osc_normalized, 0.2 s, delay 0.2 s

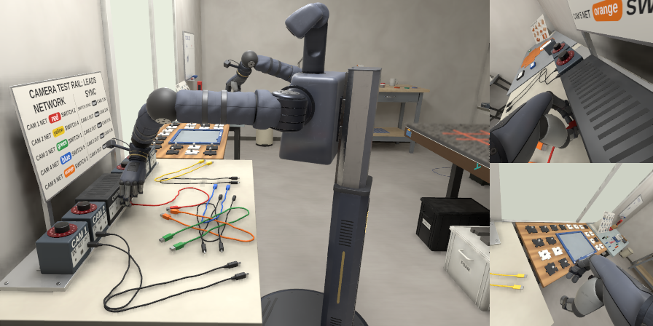R 496 -359 299, 4 6 -100, 82 -58 0, 33, tips 15 22 125, 24 71 125, 6 71 125, -10 40 66, -21 39 60. L 567 317 49, 7 5 -100, 37 -93 -2, 9, tips 14 -35 124, 24 -59 125, 6 -60 125, -10 -43 56, -22 -42 51. Base. Camera -194 1179 544, 35 -88 -31, -93 -38 1

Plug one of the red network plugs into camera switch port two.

[0.000, 0.000, 0.000, 0.000, 0.000, 0.000, 0.31, 0.000, 0.000, 0.000, 0.000, 0.000, 0.000, 0.000, 0.000, 0.000, 0.000, 0.000, 0.000, 0.000, 0.000, 0.000, 0.039, 0.006, -0.002, -0.001, 0.003, 0.015, 1.00, 0.000, 0.000, 0.000, 0.000, 0.000, 0.000, 0.000, 0.000, 0.000, 0.000, 0.000, 0.000, 0.000, 0.000, 0.000, -0.001, 0.000, 0.002]
